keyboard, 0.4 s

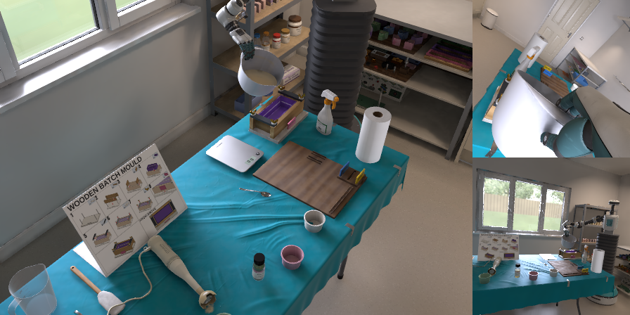R 62 1173 2033, 20 95 -22, 59 -30 -75, 3, tips 15 38 124, 21 59 125, 3 52 126, -13 59 122, -27 80 108. Base. Camera 1434, 0 67 74, 100 0 0

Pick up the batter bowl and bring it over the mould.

> d2 f1 s3 i3 j2 x3
